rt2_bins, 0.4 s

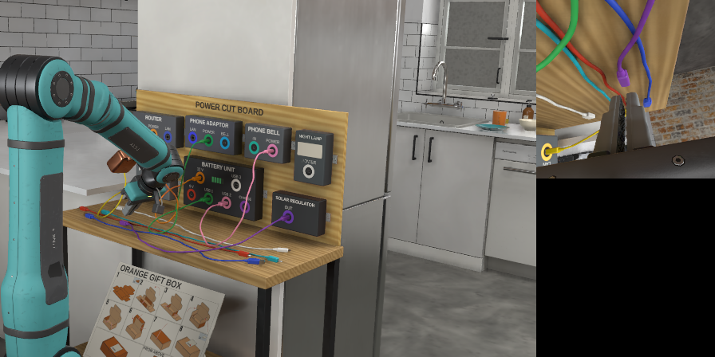R 510 377 47, -7 70 -71, -99 -11 -1, 4. Camera -525 -1259 545, 68 70 -20, 72 -69 4

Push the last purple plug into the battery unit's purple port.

0 127 130 121 150 132 126 238
